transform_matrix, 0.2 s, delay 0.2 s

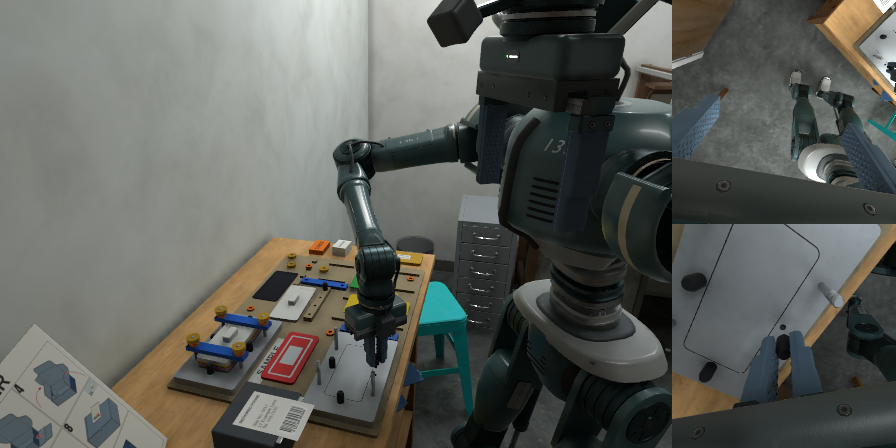R 361 -57 68, 0 0 -100, -96 -28 0, 12. L 331 301 525, 0 0 -100, 0 -100 0, 110. Base. Camera 549 628 649, -16 -91 -39, -98 18 -3
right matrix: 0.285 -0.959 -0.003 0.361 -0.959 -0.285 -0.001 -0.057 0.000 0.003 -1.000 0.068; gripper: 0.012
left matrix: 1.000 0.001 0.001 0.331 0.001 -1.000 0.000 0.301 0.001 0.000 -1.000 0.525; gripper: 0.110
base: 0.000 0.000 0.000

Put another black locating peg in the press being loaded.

right matrix: 0.285 -0.958 -0.003 0.362 -0.958 -0.285 -0.001 -0.058 0.000 0.003 -1.000 0.050; gripper: 0.000
